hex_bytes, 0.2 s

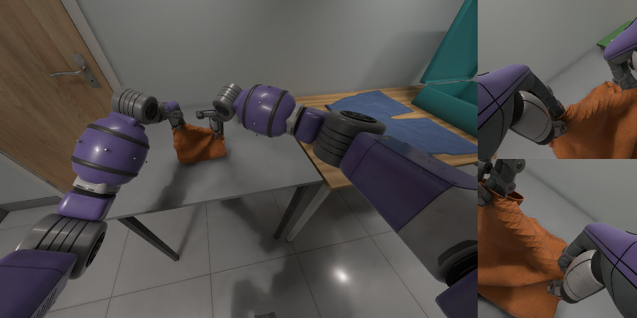R -92 399 502, -9 100 -1, -33 -2 94, 0, tips 15 40 124, 21 56 125, 4 55 125, -13 50 122. L -212 342 479, 4 97 25, 5 25 -97, 1, tips 16 -42 123, 21 -57 125, 4 -58 125, -12 -53 122. Base. Head -11 47. Camera 1284, 0 73 68, 100 0 0

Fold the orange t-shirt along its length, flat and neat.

81074479973A7F27F1FE780080080080080080080080080080080080082B8BE76189E7F080BFEF800800800800800800800800800800800800800800800800800
